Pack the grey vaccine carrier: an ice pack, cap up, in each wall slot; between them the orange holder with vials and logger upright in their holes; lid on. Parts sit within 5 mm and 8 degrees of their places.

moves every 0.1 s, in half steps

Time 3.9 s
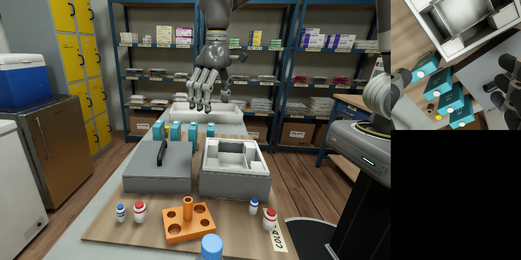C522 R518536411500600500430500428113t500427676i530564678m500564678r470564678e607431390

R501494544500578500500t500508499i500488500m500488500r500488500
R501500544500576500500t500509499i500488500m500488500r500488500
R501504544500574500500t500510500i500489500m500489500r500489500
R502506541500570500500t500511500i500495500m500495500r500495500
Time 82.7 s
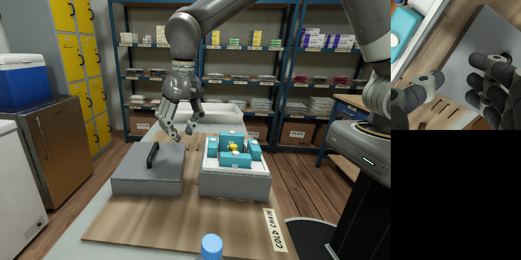C522 R490557392497600501409498458030t500472676i530525678m500526678r470526678e584443390

R396518501498568496500
R404520499498564496500
R429524501497546499500
R456526501498528501500
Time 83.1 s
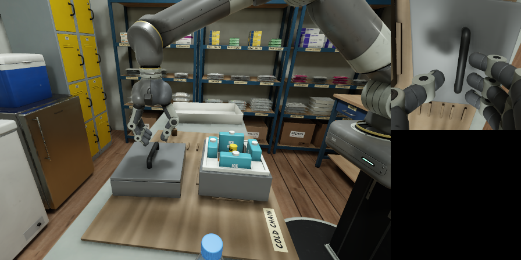C522 R472562392501600500400501498030t500472676i530525678m500526678r470526678e565459387

R480514501499514503500
hold
hold
hold
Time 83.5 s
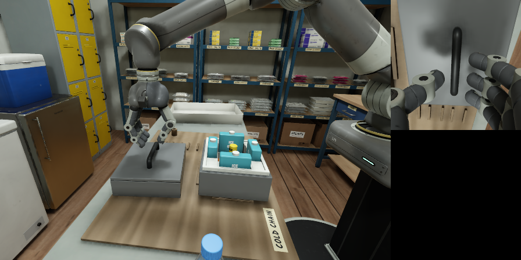C522 R470563392500600500400500502030t500472676i530525678m500526678r470526678e563461387

R501522502500500500500
R501542502t500504500i500496500m500496500r500497500
R500546500t500505500i500495500r500496500
R500534500t500505500i500495500m500495500
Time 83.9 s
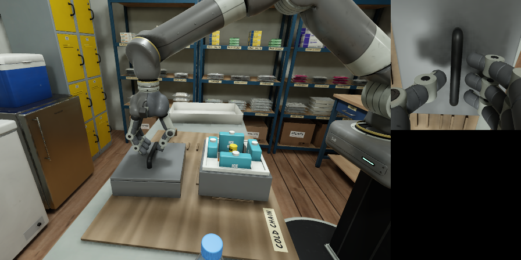C522 R470571393500600500400500502024t500475676i530522678m500522678r470523678e561463387

R502520499t500505500i500495500m500495500r500496500
Rt500505500i500495500m500495500r500496500
Rt500505500i500495500m500495500r500496500
Rt500505500i500495500m500495500r500496500
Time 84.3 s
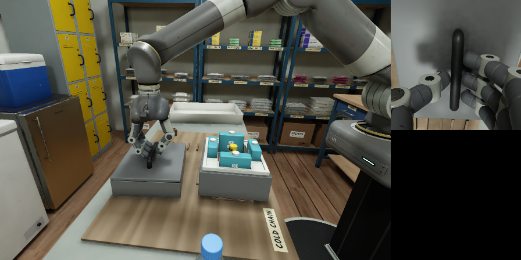C522 R470572392500600500400500502013t500481676i530517678m500517678r470519678e561464388

Rt500505500i500495500m500495500r500496500
Rt500500499i500500499m500499500r500496501
Rt500499500i500501500m500501500r500496501
Rt500502499i500498499m500499499r500501500
Rt500511496i500493498m500494498r500497498
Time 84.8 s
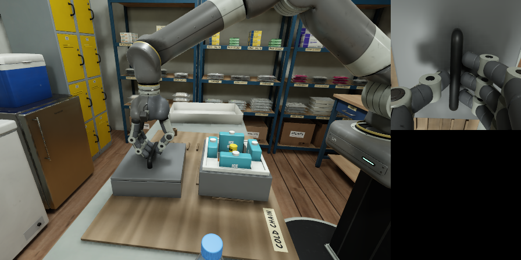C522 R470572392500600500400500502011t500481676i530515678m500516678r470516678e561464388

R500498500t500520492i500489496m500489496r500492496
R500480500t500525488i500486495m500486495r500488495
R500458500
R500424500r500488495
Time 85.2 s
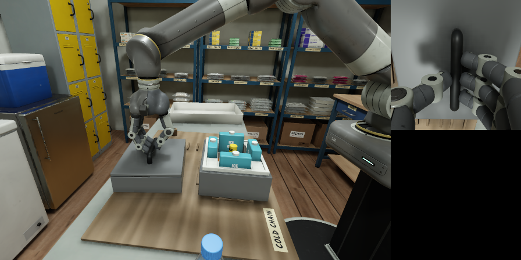C522 R470566392500600500400500502007t500484675i530514678m500514678r470515678e562463387

R502398499t500523489
R511384499
R527386500
R554400501499502498500
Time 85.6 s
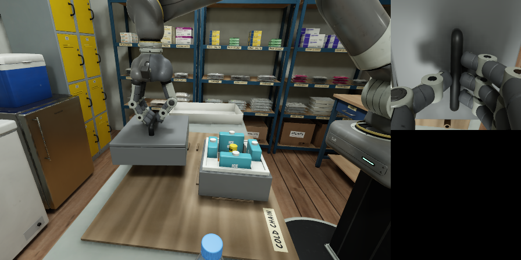C522 R474542392499600500400499502007t500484675i530514678m500514678r470515678e570454386

R582418501499504498500
R602440500497504499500
R613458499497504499500
R615466500499504498500
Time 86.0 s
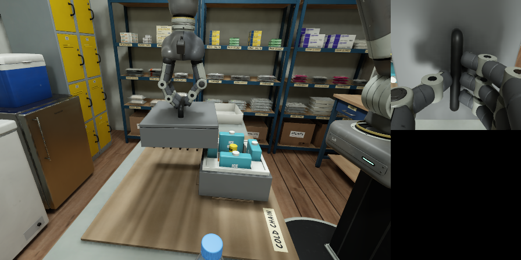C522 R497531393499600499400499505007t500484675i530514678m500514678r470515678e590438386

R616468498499504498500
R617468499499504498500
R615474500498504496500
R606498500496504497500
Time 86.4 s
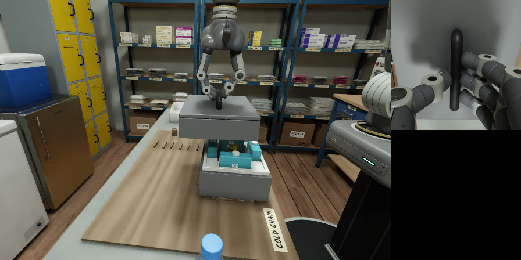C522 R523525392499600498400499508007t500484675i530514678m500514678r470515678e615429384

R591528501498504496500
R560562500
R530584499499502498500
R512574501
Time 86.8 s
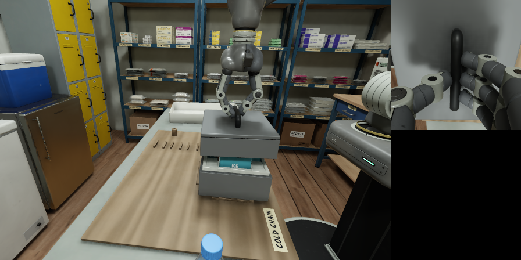C522 R534540392500600497401500510007t500484675i530514678m500514678r470515678e623427383

R505548502
R502522499
hold
hold
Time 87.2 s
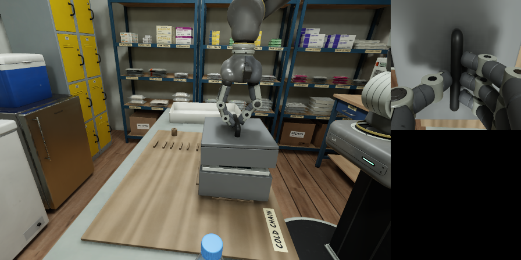C522 R534545392500600497401500510007t500484675i530514678m500514678r470515678e620428384

hold
hold
R502508499500502504500
R502520499501504506500
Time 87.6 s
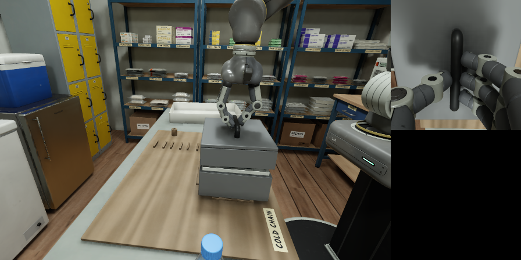C522 R535546392498600497401498511007t500484675i530514678m500514678r470515678e621428384

R502524499500502504500
R500522500
R503512501
hold
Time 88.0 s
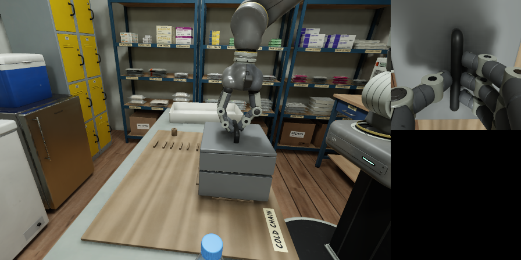C522 R535550392496600497401497512007t500484675i530514678m500514678r470515678e620428384

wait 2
R500504500t500511495i500493497m500493497r500494497
R500506500t500499500i500499500m500499500r500499500
R499514498500500496500t500499500i500502500m500502500r500501500
R499522498501500493500t500498500i500503500m500503500r500503500
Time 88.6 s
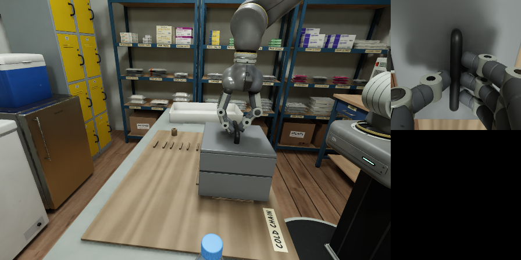C522 R535551392498600497401498512010t500482676i530515678m500515678r470516678e618428384

R497526499t500497500i500504500m500504500r500504500
R500524500t500493500i500508500m500507500r500507500
R500520500
R502520499m500505500
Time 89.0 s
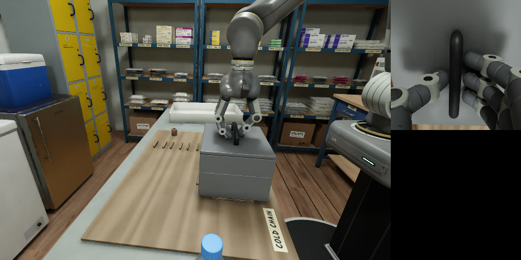C522 R534555392499600497401500512018t500479675i530520677m500520677r470522677e615429384

R502526499t500494502i500505501
R501530497i500505501m500505501r500502501
R501532497t500493503i500506502
Rt500492503m500506502r500502502
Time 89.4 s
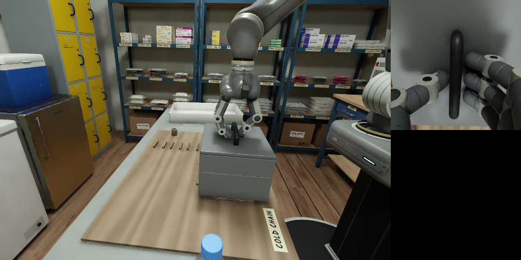C522 R534555392499600497401499512019t500479674i530520677m500521677r470522677e614429384

R501532497499500498500t500491503i500507502m500506502
Rt500490504i500508503r500503503
Rt500490504m500507503
Rt500489505i500508503m500507503r500505503
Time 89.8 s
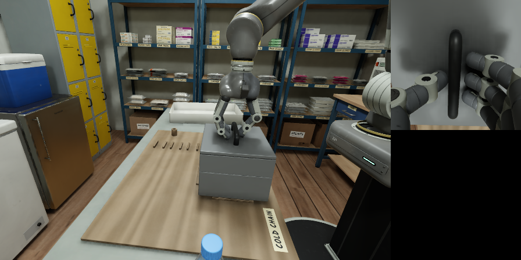C522 R534555392499600497401499512022t500477674i530522677m500522677r470521677e614429384

Ri500508503m500507503
R504530498t500486505i500511503m500509503r500509503
R504518498t500485504m500510502r500510502
R504504498t500484504i500511502m500510502r500510502
R503490501t500485503i500508502m500508502r500509501
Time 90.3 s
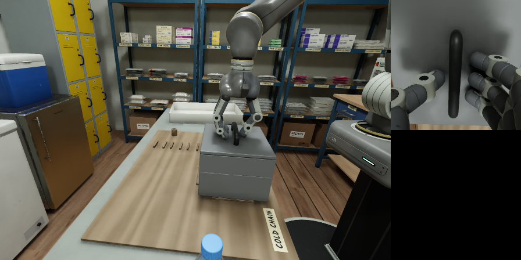C522 R534555392500600497401500512031t500473676i530527679m500527679r470526679e615429384

R503478501t500500501i500499500m500498500r500498500
R501478502t500509498i500492499m500492499r500493499
R500488500t500511498i500491499m500491499r500492499
Rt500510498i500492499m500492499r500492499
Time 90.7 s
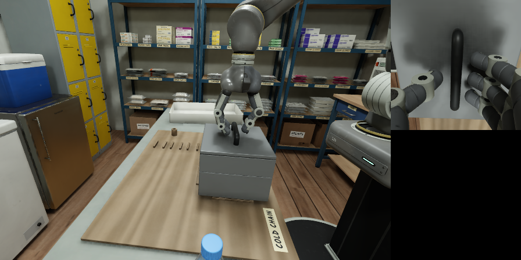C522 R535551392500600497401500512031t500471677i530526679m500525679r470524679e617428384

Rt500508499i500493499m500493499r500493499
Rt500507499i500493499m500493499r500494499
Rt500506500i500494500m500494500r500495500
Rt500505500i500495500m500495500r500495500
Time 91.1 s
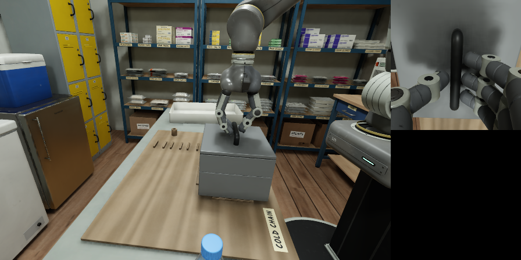C522 R535551392500600497401500512014t500480676i530518678m500517678r470517678e617428384

Rt500505500i500495500m500495500r500495500
Rt500503500i500494500m500499500r500501500
Rt500502499i500499499m500499499r500499499
Rt500506497i500498498m500496498r500496498
Rt500511496i500495498m500493498r500493498
Rt500514494i500492497m500492497r500491497
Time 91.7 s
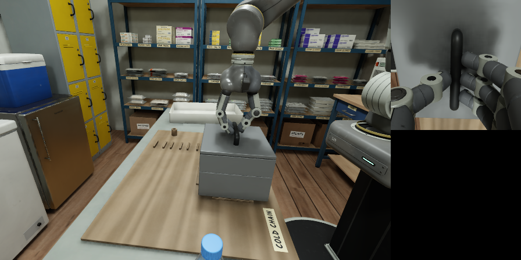C522 R535551392500600497401500512008t500483676i530514678m500515678r470515678e617428384

R500498500
Rm500492497
R500496500
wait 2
R500504500t500507498i500496499m500496499r500496499
R500508500t500501500i500499500m500499500r500499500
R500508500t500499500i500502500m500501500r500501500
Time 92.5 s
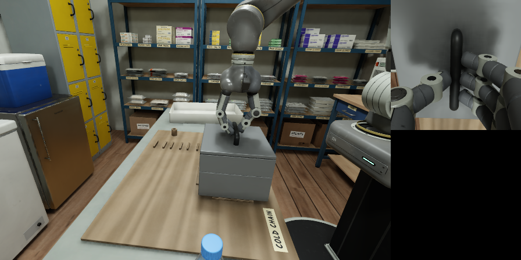C522 R534551392500600497401500512009t500482676i530514678m500515678r470515678e617428384

Rt500497500i500503500m500503500r500503500
Rt500496500i500504500m500504500r500504500
Rt500493500i500507500m500508500r500507500
Rm500506500
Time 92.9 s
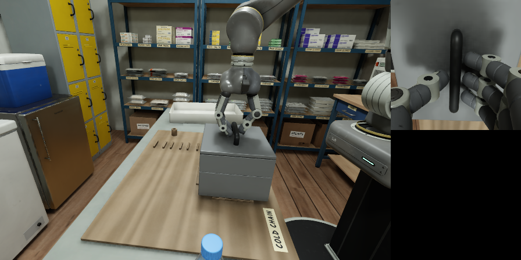C522 R534552392500600497401500512020t500477676i530520678m500521678r470521678e616428384

hold
Rt500499500
R500496500t500496500i500504500m500504500r500504500
R500482500t500495500i500506500m500506500r500506500
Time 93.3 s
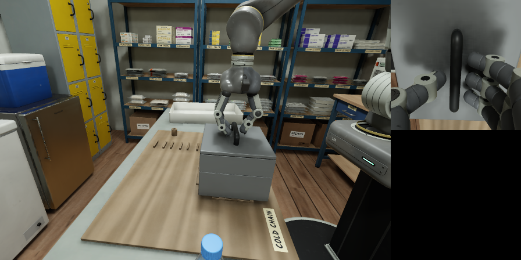C522 R535551392500600497401500512028t500473676i530524678m500525678r470525678e617428384

R500466500t500495500m500505500r500505500
R500448500
R500434500
R500420500
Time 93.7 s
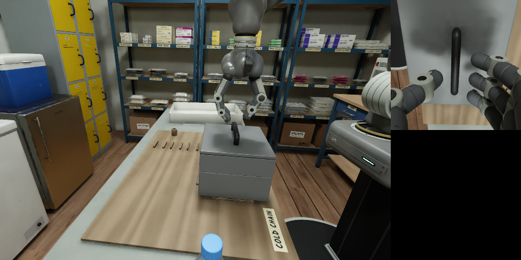C522 R535538392499600497401500512036t500470676i530528678m500529678r470529678e622427383

R500414500
R500430500
R500454500
R500478500
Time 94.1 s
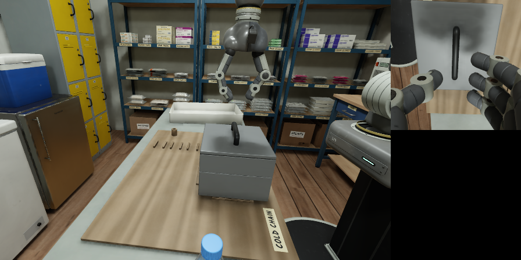C522 R535525392499600497401500512036t500469676i530528678m500529678r470529678e628426383

R500494500
hold
hold
hold
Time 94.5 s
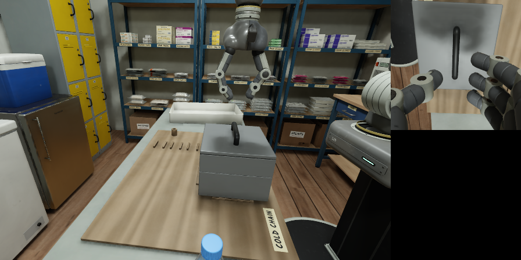C522 R535525392500600497401500512036t500469676i530528678m500529678r470529678e628426383

hold
hold
hold
hold
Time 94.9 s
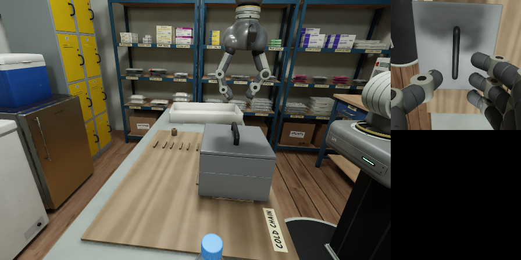C522 R535525392500600497401500512036t500469676i530528678m500529678r470529678e628426383

hold
hold
hold
hold
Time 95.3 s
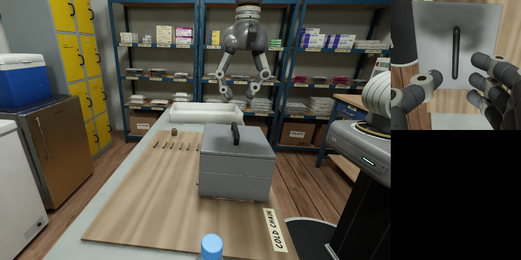C522 R535525392500600497401500512036t500469676i530528678m500529678r470529678e628426383

done
